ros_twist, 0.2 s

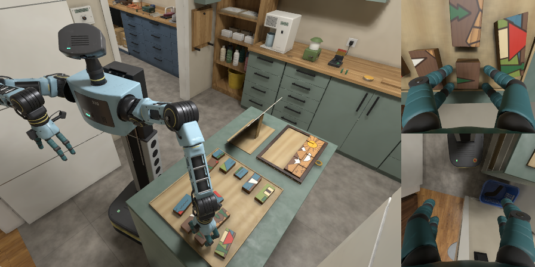R 347 29 1169, 0 0 -100, 0 100 0, 112, tips 19 -66 131, 19 66 131, -19 66 131, -19 -66 131. L 276 634 906, 0 0 -100, 31 95 0, 53, tips 19 34 131, 19 -35 131, -19 -34 131, -19 34 131. Base. Camera 641 784 1787, -68 -32 -66, -45 90 2

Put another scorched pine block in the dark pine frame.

right_twist: {linear: {x: 0.000, y: 0.000, z: 0.000}, angular: {x: 0.00, y: 0.00, z: 0.00}}
right_gripper: {position: 0.112}
right_thumb: {thumb_x: 0.000, thumb_y: 0.000, thumb_z: 0.000}
right_index: {index_x: 0.000, index_y: 0.000, index_z: 0.000}
right_middle: {middle_x: 0.000, middle_y: 0.000, middle_z: 0.000}
right_ring: {ring_x: 0.000, ring_y: 0.000, ring_z: 0.000}
left_twist: {linear: {x: -0.001, y: 0.001, z: -0.023}, angular: {x: 0.00, y: 0.00, z: 0.00}}
left_gripper: {position: 0.053}
left_thumb: {thumb_x: 0.000, thumb_y: 0.000, thumb_z: 0.000}
left_index: {index_x: 0.000, index_y: 0.000, index_z: 0.000}
left_middle: {middle_x: 0.000, middle_y: 0.000, middle_z: 0.000}
left_ring: {ring_x: 0.000, ring_y: 0.000, ring_z: 0.000}
cmd_vel: {linear: {x: 0.000, y: 0.000}, angular: {z: 0.00}}
